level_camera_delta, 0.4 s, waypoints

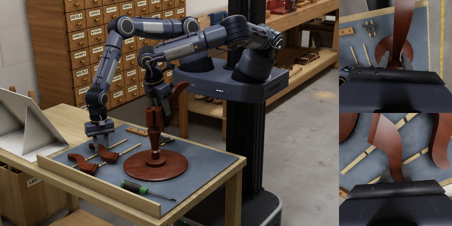R -302 817 1677, 0 100 0, -92 0 -39, 30. L -40 621 1590, 22 96 16, 60 0 -80, 33. Base. Camera 848, -1 37 93, 100 3 0

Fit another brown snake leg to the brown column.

R502443501500503499470 L498464498 B500500500
